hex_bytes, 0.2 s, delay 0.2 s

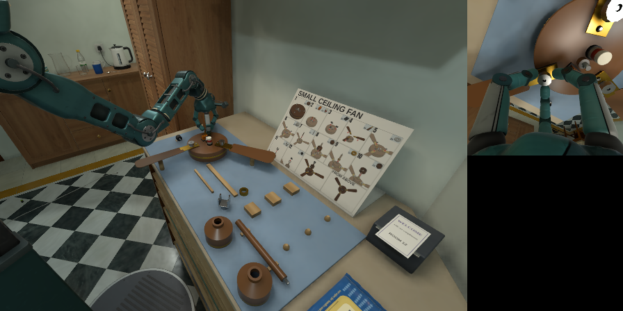R -129 475 881, 0 100 0, -73 0 -68, 29, tips 0 -22 153, 20 11 152, -20 11 152. Base. Camera 566, -1 58 81, 100 2 0

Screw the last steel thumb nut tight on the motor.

8017F780C8037FF85FF578008287DE7C77E17DA8367D67DA800800800
